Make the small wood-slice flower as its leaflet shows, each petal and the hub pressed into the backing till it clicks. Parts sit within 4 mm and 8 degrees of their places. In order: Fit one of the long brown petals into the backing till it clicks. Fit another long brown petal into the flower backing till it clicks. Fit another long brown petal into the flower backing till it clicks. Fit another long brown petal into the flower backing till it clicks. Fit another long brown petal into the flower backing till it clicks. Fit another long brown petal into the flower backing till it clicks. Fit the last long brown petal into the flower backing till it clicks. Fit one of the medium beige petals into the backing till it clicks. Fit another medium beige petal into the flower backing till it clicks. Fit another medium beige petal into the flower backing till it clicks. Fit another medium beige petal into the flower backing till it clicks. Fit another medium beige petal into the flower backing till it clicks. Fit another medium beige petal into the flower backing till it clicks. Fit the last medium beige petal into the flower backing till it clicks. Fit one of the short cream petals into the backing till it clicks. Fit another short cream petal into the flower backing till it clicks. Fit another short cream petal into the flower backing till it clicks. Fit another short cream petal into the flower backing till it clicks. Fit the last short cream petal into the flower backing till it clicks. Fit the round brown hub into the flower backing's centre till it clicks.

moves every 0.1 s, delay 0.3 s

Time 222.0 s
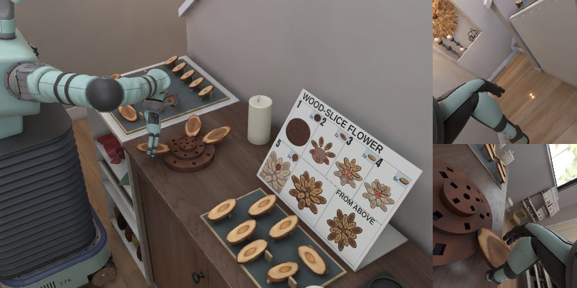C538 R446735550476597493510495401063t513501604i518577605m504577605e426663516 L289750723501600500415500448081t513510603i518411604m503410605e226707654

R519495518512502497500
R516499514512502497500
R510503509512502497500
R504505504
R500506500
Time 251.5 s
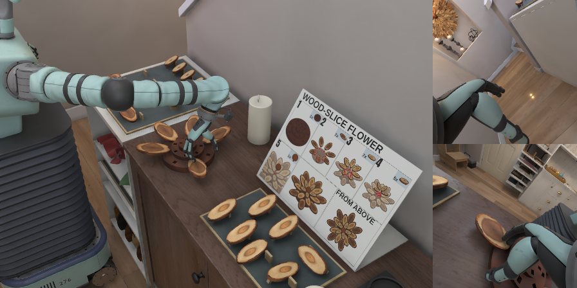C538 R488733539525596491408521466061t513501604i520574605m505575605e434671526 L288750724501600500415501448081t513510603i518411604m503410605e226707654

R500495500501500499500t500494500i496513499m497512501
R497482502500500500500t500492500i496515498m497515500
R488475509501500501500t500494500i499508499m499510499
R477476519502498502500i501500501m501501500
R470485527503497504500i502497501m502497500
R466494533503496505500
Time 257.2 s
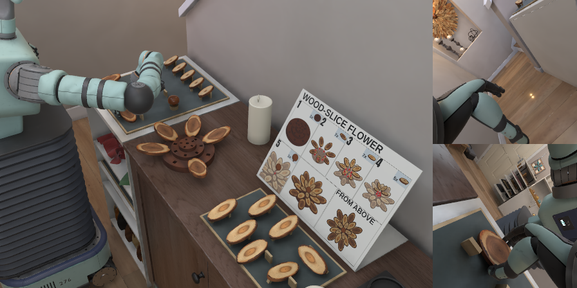C538 R418740608485598511418494444048t513507605i518568605m503567605e441688548 L289750724501600500415500448081t513510603i518411604m503410605e226707654

R499469499
R500462497499501499500
R506463487498505498500
R512470476497510497500
R515483469496514495500
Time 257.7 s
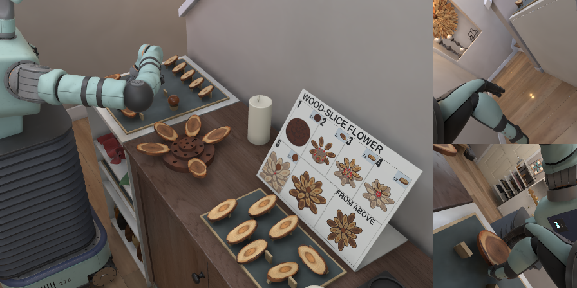C538 R418730607486598511417494444047t513507605i518567605m503567605e441682546 L289750724501600500415500448081t513510603i518411604m503410605e226707654

R518494465495515495500
R519498465494515495500
R518498465494516495500
R518499465493516495500
R518499466493515496500
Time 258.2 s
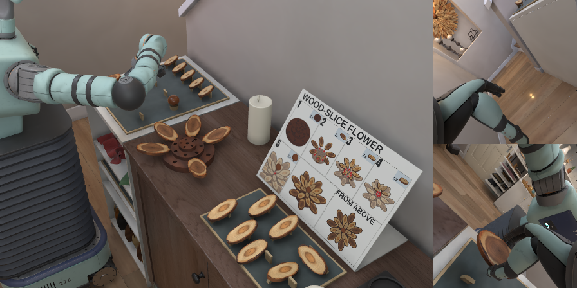C538 R426720592496600506407498465047t513507605i518567605m503567605e436674529 L289750723501600500415501448081t513510603i518411604m503410605e226707654

R518499466493515496500
R518499466493515496500
R518498465493516497500
R519498465492516498500
R519499466492515498500
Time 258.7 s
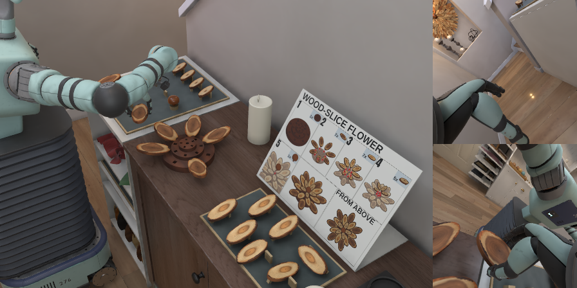C538 R437720573504600494400504494047t513507605i518567605m503567605e427668514 L289750723501600500415501448081t513510603i518411604m503410605e226707654

R519499467492515498500
R519499466492515498500
R519498466492515498500
R519498466492516499500
R519500467492515500500
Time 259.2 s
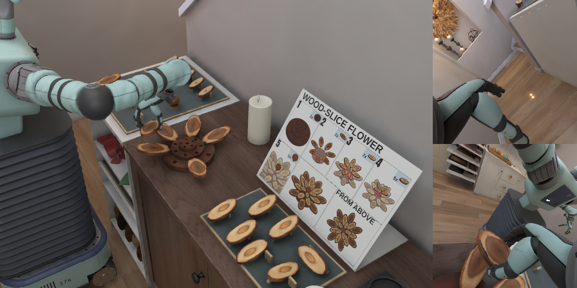C538 R448720553503598479403508524047t513507605i518567605m503566605e421665508 L289750723501600500415501448081t513510603i518411604m503410605e226707654

R517506471493513500500
R513512477494510500500t501530494
R507515487496506500500
R502515497
R500509500
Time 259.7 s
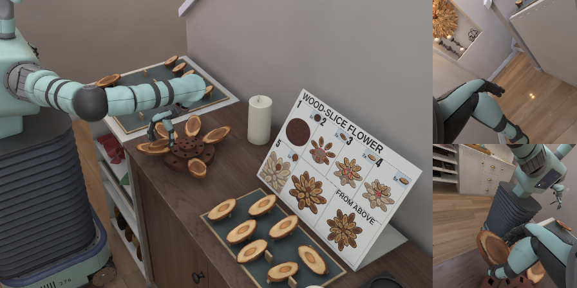C538 R458722535495594466414513549047t513507605i518567605m503566605e420666507 L289750723501600500415501448081t513510603i518411604m503410605e226707654

hold
hold
hold
hold
hold
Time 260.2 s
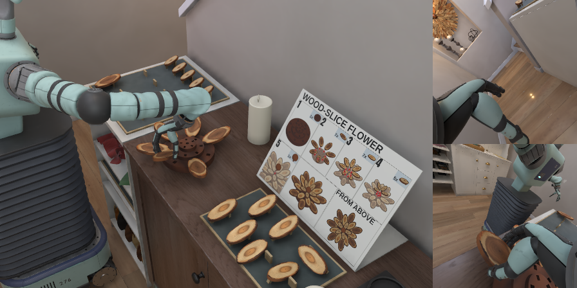C538 R460727532494593464415514551047t512507605i518567605m503567605e421668508 L289749723501600500415501448081t513510603i518411604m503410605e226707654

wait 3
R498498501
hold
hold
R499498500t503530494
hold
R499499500
R499505499500501499500
R498511498500502499500
R498510498
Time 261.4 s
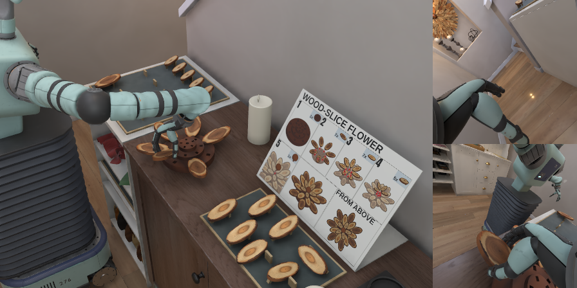C538 R460727533494593464415514551047t512507605i518567605m503567605e421668508 L289749723501600500415500448081t513510603i518411604m503410605e226707654

R499506500
hold
R499500501
R498500502500499500500
R497500503500498500500
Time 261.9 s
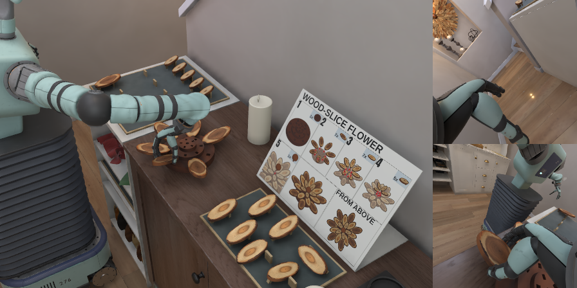C538 R459732532494593464416515553047t512507605i518567605m503567605e421669508 L289749723501600500415500448081t513510603i518411604m503410605e226707654

R498499504500497500500
R499499503501496500500
R500500500504498503500
R501501496506501507500
R502503494508504508500
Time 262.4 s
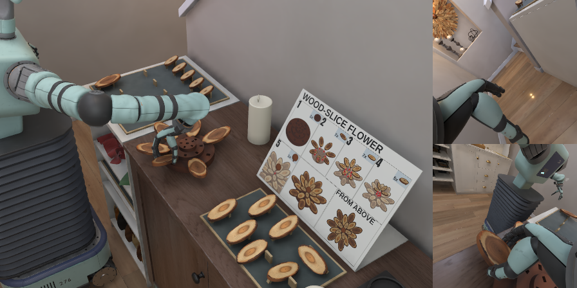C538 R459733534495593464415515550047t514507605i518567605m503566605e422670508 L289749723501600500415500448081t513510603i518411604m503410605e226707654

R502504494509505507500
R500504495508503505500
R499504497506501502500
R499502498
R499499499501500500500
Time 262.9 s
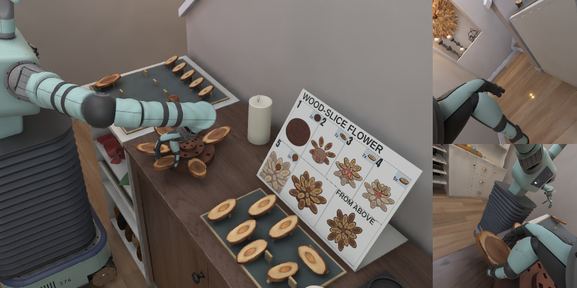C538 R460735532482596477416497554047t512507605i518567605m503567605e424673510 L289750723501600500415500448081t513510603i518411604m503410605e226707654

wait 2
Rt502523497i499486498m501493498
Rt501508500i499495500m500497500
R499499500t500499500i500501500m500501500
Rt500499500i500501500
Rt500499500i500502500m500502500
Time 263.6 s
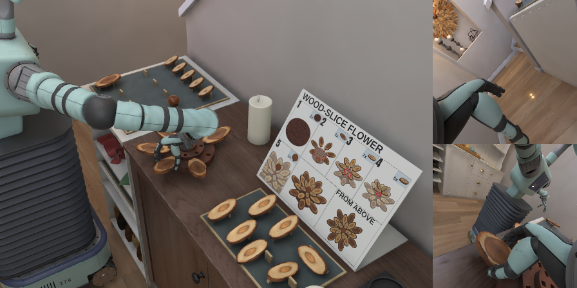C538 R460736532481597482416494554048t512507605i518567605m503567605e424673510 L289750723501600500415500448081t513510603i518411604m503410605e226707654

Rt500498500i500502500m500502500
Rt500495500i500506500m500507500
Rt501495500i500508500m500508500
Rt501498500i500506500
hold
Rt500501500
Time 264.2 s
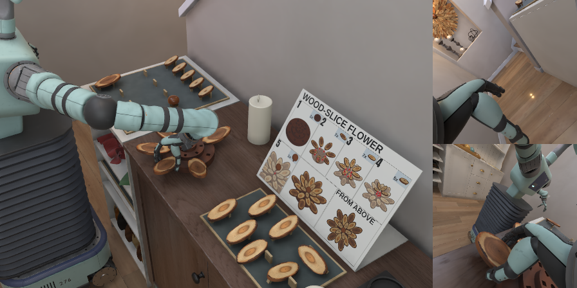C538 R460736532481597482416494554061t512501605i518574606m503574606e424674510 L289749723501600500415500448081t513510603i518411604m503410605e226707654

Rt500501500
R499497500
R499494500
R500490500500500499500
R506488501499499495500
R513489502497498490500
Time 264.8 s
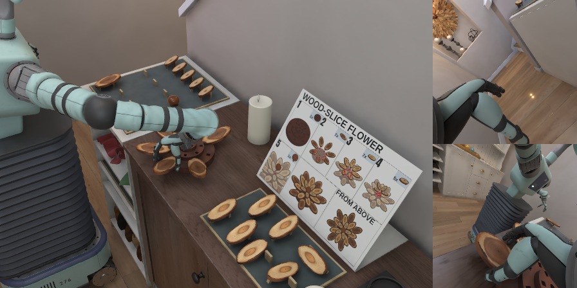C538 R460735532481597482416494555064t513501605i518577606m503577606e424673510 L289749723501600500415500448081t513510603i518411604m503410605e226707654

R519491503497498487500
R522494504497498487500
R517499503497498488500
R510502503498498488500
R504505501499499492500
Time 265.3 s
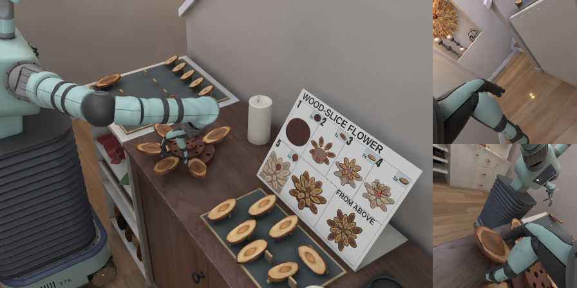C538 R469731533499597477415511552064t513501605i518577606m503577605e424671511 L289750723501600500415501448081t513510603i518411604m503410605e226707654

R500506500
R499507499
R500510499
R501511498i499502500m500502500
R501510497499499499500m500503500
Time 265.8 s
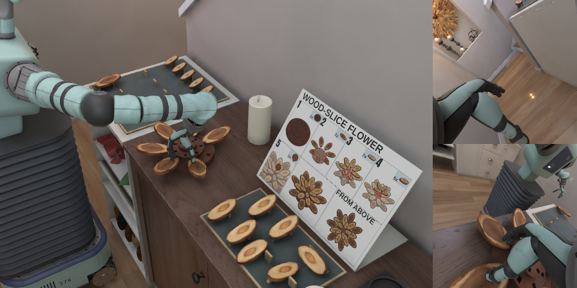C538 R472733534510596476416521550062t513501605i519575606m503575605e424671510 L288750724501600500415501448081t513510603i518411604m503410605e226707654

Ri498504499m500504500
R502509497i498506499m500505500
R502507497t500499500i498508499m500507500
R500495499499500499500t500493500i497515499m500514500
R497482502500501500500m500516500
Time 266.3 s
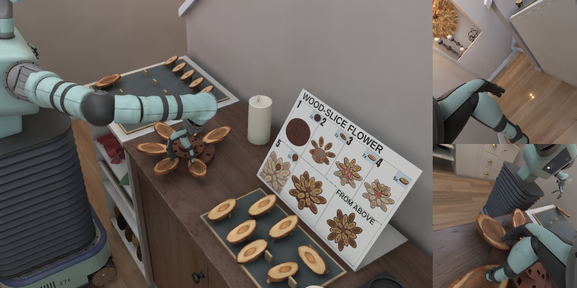C538 R472733534509597476416520550061t513501605i519574605m504575604e424672510 L288750724501600500415501448081t513510603i518411604m503410605e226707654

R490475513501502500500t500494500i499508500m500509500
R481476524502502499500i501499501m500500501
R475485533503503499500i502496501m500496500
R471494540504505500500m500496500
R471498542504505501500
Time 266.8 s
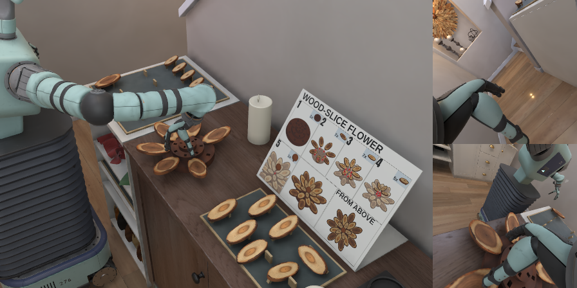C538 R468725540509597477417520552081t513494604i516589604m503589605e422668508 L289749723501600500415500448081t513510603i518411604m503410605e226707654

R471498543504505501500
R470498543505505501500e501497502
R469498543505504500500
R470498542505504500500
R470498542505505501500
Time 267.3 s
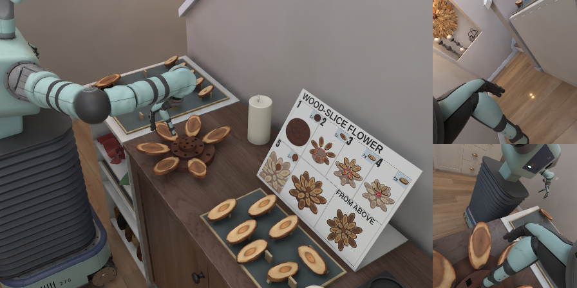C538 R452724563507598482422517560078t513493604i518582607m503585605e420666507 L289749723501600500415500448081t513510603i518411604m503410605e226707654

R470499543505505501500
R471499543505505500500
R470498543505505500500
R469498543505504500500
R470498542505504500500e516511520
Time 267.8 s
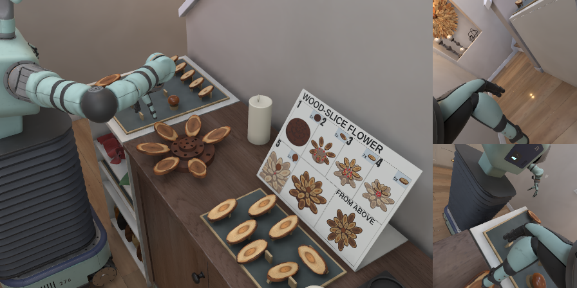C538 R436724587507599489428513568078t513493604i518581607m503585605e425669512 L289750723501600500415500448081t513510603i518411604m503410605e226707654

R471498542505505499500e517511526
R470498543505505499500e518513530
R470498543505505500500e517511534
R470499542505504500500e516512538
R469499542505504499500
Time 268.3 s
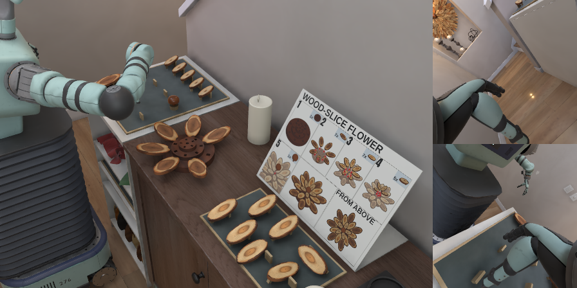C538 R420723611508600495434509575078t513493604i518581607m503585605e434676525 L289750724501600500415500448081t513510603i518411604m503410605e226707654

R470499543505505499500
R471498543505505499500
R470498542504504499500
R470498541504504498500
R473500538504504498500
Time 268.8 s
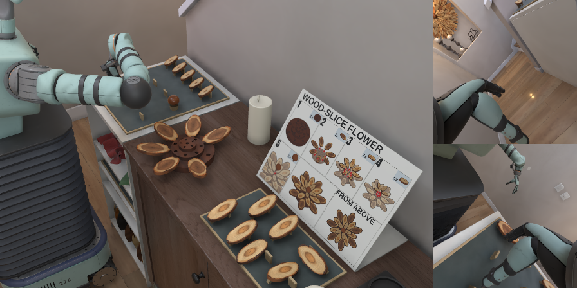C538 R404723635509600502442504581078t513493604i518581607m503585605e442682549 L289750724501600500415500448081t513510603i518411604m503410605e226707654

R477501532504504499500
R484505521503503499500e495517527
R491508511e496522514
R497505504e498515506
R499501500501500500500e499506501
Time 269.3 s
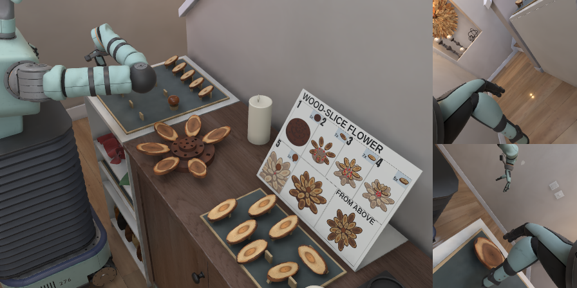C538 R391725654512599506447501585078t513493604i518581607m503585605e441687573 L288750724501600500415500448081t513510603i518411604m503410605e226707654

hold
hold
hold
hold
hold
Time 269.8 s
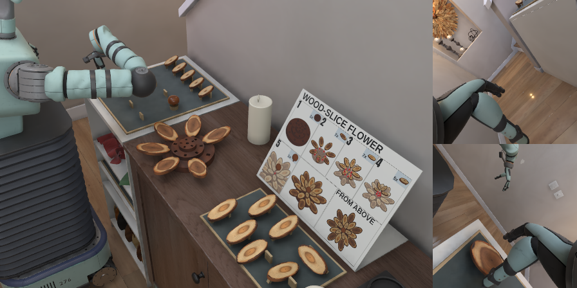C538 R390726656512599507447500585078t513493604i518581607m503585605e440690574 L288750724501600500415501448081t513510603i518411604m503410605e226707654

hold
hold
R500498498
hold
R500499498
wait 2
R500508499501500499500t500503500m500497500e499511500
R500516500501500498500t500505500i500501499m500494500e497523500
R501518500t500505500i500501499e495526499
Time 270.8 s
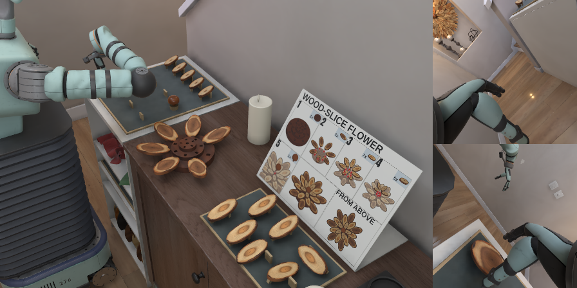C538 R390726655512599507447500585078t513493604i518581607m503585605e440690574 L289750724501600500415500448081t513510603i518411604m503410605e226707654

R501517500t500504500i500502499m500494500e494524498
R501513500t500505500i500503498m500495500e496517498
R501509500t500505500i500503498m500495500
Rt500505500i500508498m500495500
R500500499t500504500m500495500
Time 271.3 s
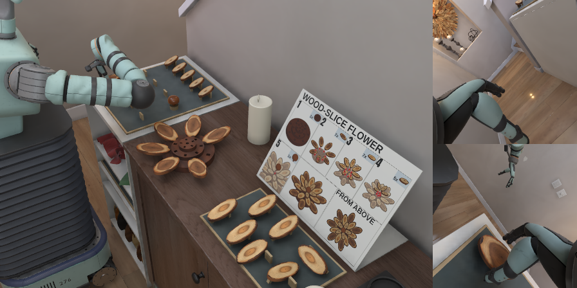C538 R391736656513599508447500585066t513500605i518579607m503577605e438702573 L289750724501600500415501448081t513510603i518411604m503410605e226707654

Rt500504500m500495500
Rt500504500m500495500
Rt500504500m500495500
Rt499500500m500500501
Rt500510500i500493502m500497500
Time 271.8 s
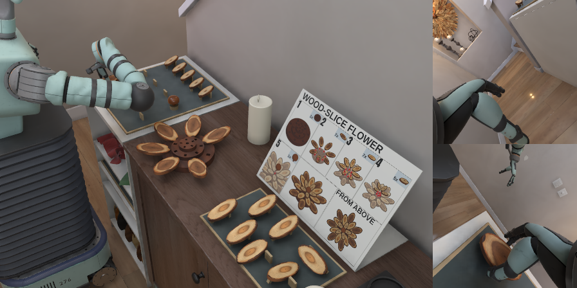C538 R391737656513599508447500585060t513506605i518587605m504570605e438703573 L288750724501600500415501448081t513510603i518411604m503410605e226707654

R500499499500500499500t501521498i500486503m500494499
Rt502528495i499482503m500490498
Rt501524495i499486501m500488497
Rt500523495i500489500m501482496
Rm501481496
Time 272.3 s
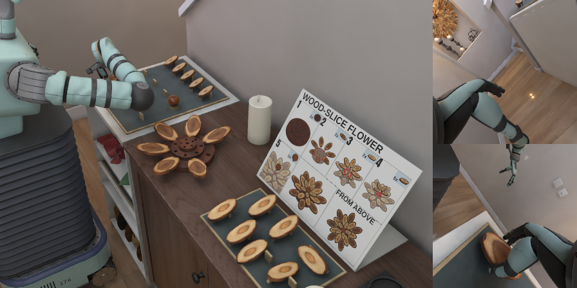C538 R391737656514599508447501585049t514513605i517575608m503573606e438703573 L288750724501600500415501448081t513510603i518411604m503410605e226707654

hold
Rt500524494
R499497498
R499489498
R500479498
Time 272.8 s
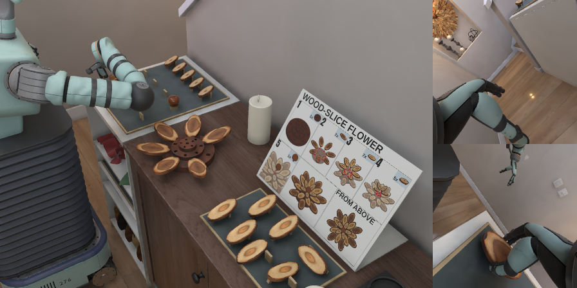C538 R391737656514599508447501585047t514513605i518573608m503572605e438703573 L289750724501600500415500448081t513510603i518411604m503410605e226707654

R503469497
R507463492500501500500
R518469480500502500500
R529480468500502500500
R535491461500502499500t499524494
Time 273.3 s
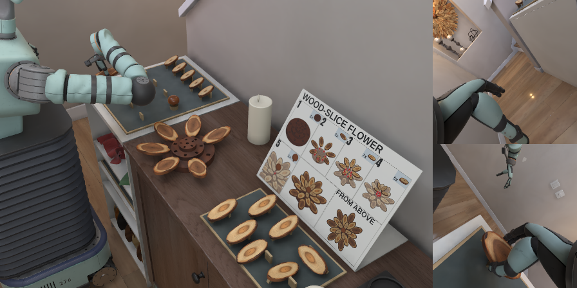C538 R393725655514599508448501585047t514512605i518573608m503572605e440696573 L288750724501600500415500448081t513510603i518411604m503410605e226707654

R537497459500502499500e499492444
R537499460499503499500e495491444
R537500460499503499500e490491447
R538500460499503499500e487489448
R538500460
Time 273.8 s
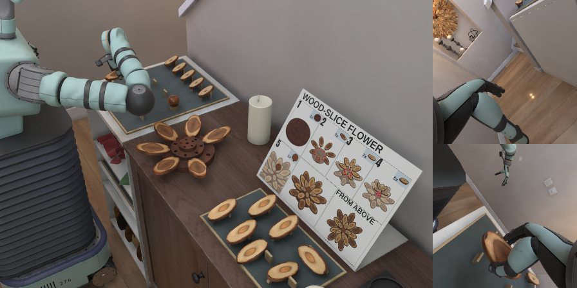C538 R411720635516598508452501588047t513512604i518572608m503572605e441691545 L289750723501600500415501448081t513510603i518411604m503410605e226707654

R538500460499502499500
R537500460499503499500
R537500460499504499500
R538500460499504499500
R538500460498506498500
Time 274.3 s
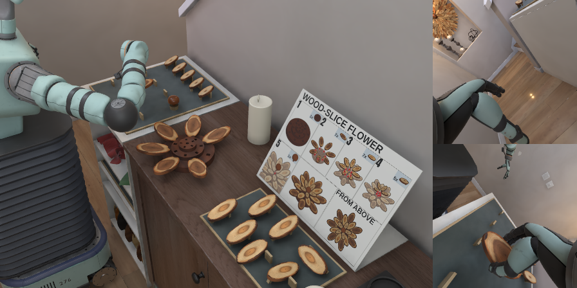C538 R432720613517598507456502590047t513512604i518572608m503572605e431684518 L289750724501600500415501448081t513510603i518411604m503410605e226707654

R537500460498509497500
R536500460497512496500
R536499461497514496500
R536499461497514496500
R536499461496514496500t499524494
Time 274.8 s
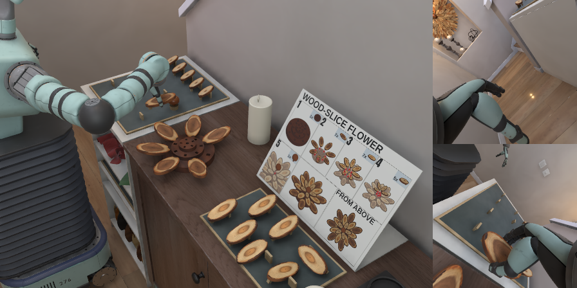C538 R453720591522598501470505595047t513512604i518572608m503572605e419672505 L289750723501600500415501448081t513510603i518411604m503410605e226707654

R537500461496515496500
R537500461496515496500
R536499461496515496500
R536499461496514496500
R537500461496514496500
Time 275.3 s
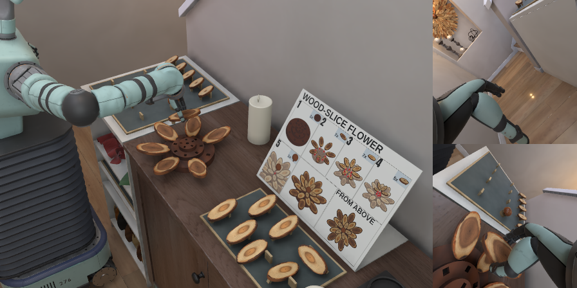C538 R474721569527596489497512599047t512512604i518572608m503572605e414664502 L289750723501600500415501448081t513510603i518411604m503410605e226707654

R536501462495515497500
R531506468496513498500
R524511475497510498500
R513515485497506498500
R504516494
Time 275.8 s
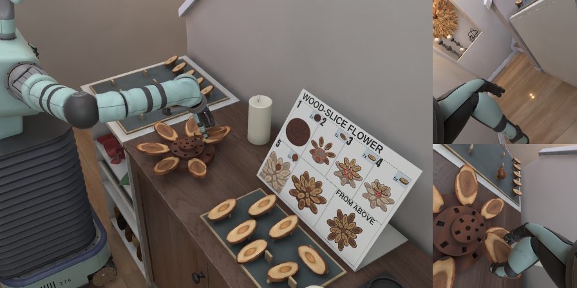C538 R494722548526593476524518596047t512512604i518572608m503572605e416669502 L289749723501600500415501448081t513510603i518411604m503410605e226707654

R500510499
hold
hold
hold
hold
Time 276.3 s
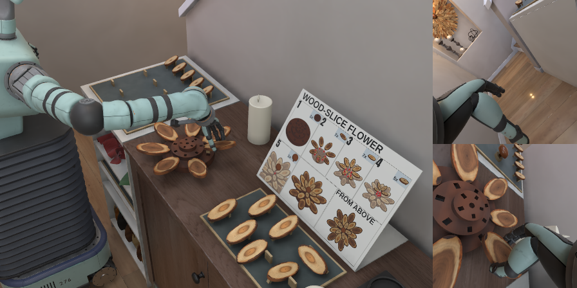C538 R498728544526592472529520594048t512512604i518572608m503572605e417672503 L289749723501600500415501448081t513510603i518411604m503410605e226707654

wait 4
R498498501
hold
hold
hold
R499503503500502499500
R500507505500503498500t501524495i499492500m501482496
R500507503500502498500
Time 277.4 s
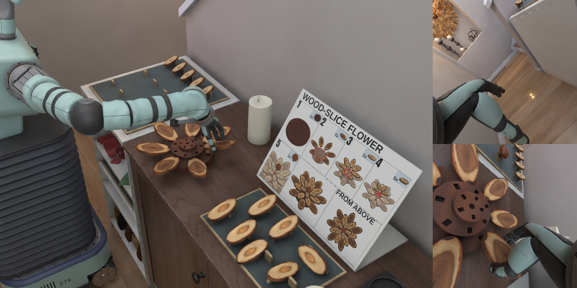C538 R498728544527592472529520594048t512512604i518572608m503572605e417672503 L289749723501600500415500448081t513510603i518411604m503410605e226707654

R499505501
R498502500
R498501501
R498500502501501500500
R498499503501502500500
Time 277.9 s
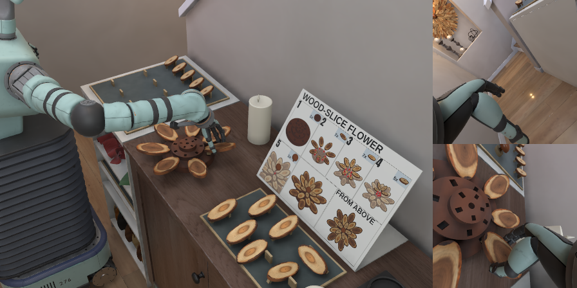C538 R498732546528592471532519593048t512512604i517572608m503572605e417674503 L289749723501600500415500448081t513510603i518411604m503410605e226707654

R498498504500503500500
R498499503501504500500
R498500500505502499500t503525495i499494500
R499502497509499498500
R500503494511497499500t505526495
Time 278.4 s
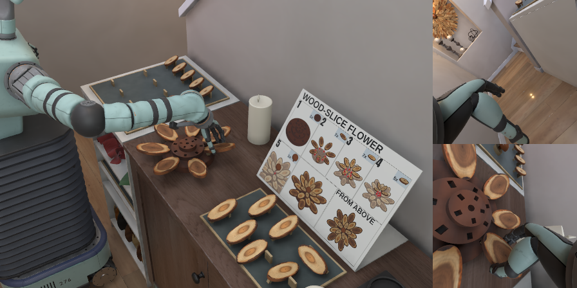C538 R498732547527592471535519592048t510511604i517571608m504572605e418674503 L289749723501600500415501448081t513510603i518411604m503410605e226707654

R501504493512496500500
R501504495510497501500
R500504497507498501500e502506500
hold
R499499500501500500500
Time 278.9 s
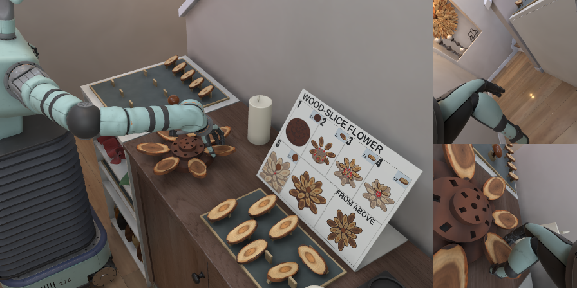C538 R498735545528595488532502595048t512511605i517572608m504571605e415675501 L289750723501600500415501448081t513510603i518411604m503410605e226707654

hold
hold
Rt501513498i500497500m500491498
Rt500499500i500499500m500499500
Ri500501500m500501500
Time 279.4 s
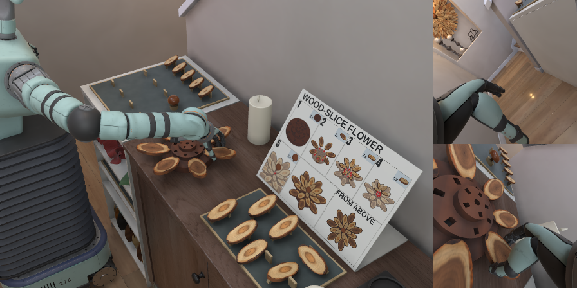C538 R498736544527596493531498595048t512511605i517572607m503572605e416676501 L289749723501600500415500448081t513510603i518411604m503410605e226707654

Rt500499500i500502500m500502500
Rt500499500i500503500m500502500
Rt500498500i500503500m500503500
Rt500496500m500503500
Rt500495500i500503500
Rt500493500i500505499
Rt500495500i501505499
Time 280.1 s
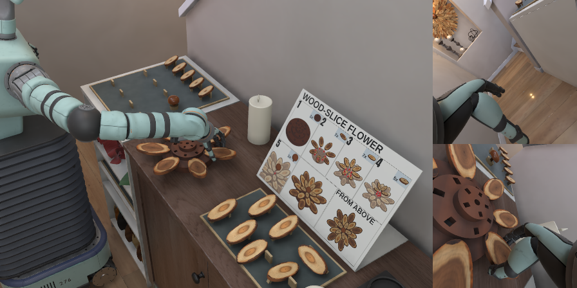C538 R498736545527596493531498595056t512507605i517576607m503576606e415676501 L289749723501600500415501448081t513510603i518411604m503410605e226707654

R499496500i501503499
R499492500
R495489499498501502500i500503498
R489488495495502506500i500500498
R484489492492503508500i500501498
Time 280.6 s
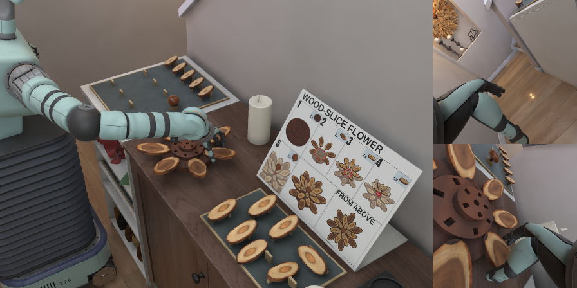C538 R498735545527596493531498595064t512501605i518579607m503577606e415675501 L289749723501600500415500448081t513510603i518411604m503410605e226707654

R481492491492503508500t500501500
R482496492492503508500i500499499
R486501494492504509500
R492504497494503507500
R497506499
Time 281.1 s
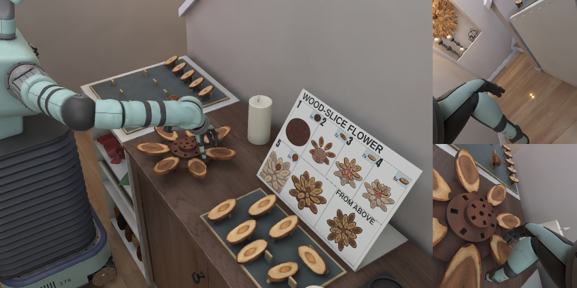C538 R490731540513597479535515592064t512502605i518579605m503577606e413667501 L289750723501600500415501448081t513510603i518411604m503410605e226707654

R499507499499500501500
R498509499
R499511499
Rm501502500
Ri502502500
